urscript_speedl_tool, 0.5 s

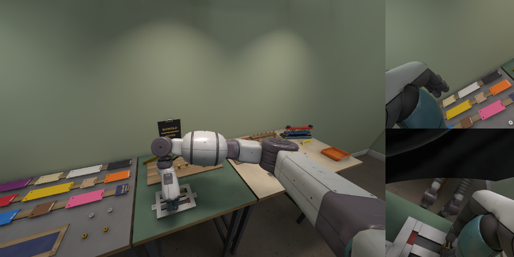R -81 551 336, -1 100 6, 18 6 -98, 4, tips 21 41 154, 24 76 155, 9 55 89. L -508 118 182, 0 100 0, 35 0 -94, 119, tips 22 14 152, 30 -130 154, 6 -130 154. Camera 596, 0 48 88, 100 0 0

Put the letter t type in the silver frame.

speedl(in_tool([-0.006, -0.004, 0.010, -0.15, 0.02, 0.00]), a=5) # right
rq_move(252) # right
set_thumb([0.000, 0.000, 0.000]) # right
set_index([0.000, 0.000, 0.000]) # right
set_middle([0.000, 0.000, 0.000]) # right
speedl(in_tool([0.000, 0.000, 0.000, 0.00, 0.00, 0.00]), a=5) # left
rq_move(0) # left
set_thumb([0.000, 0.000, 0.000]) # left
set_index([0.000, 0.000, 0.000]) # left
set_middle([0.000, 0.000, 0.000]) # left
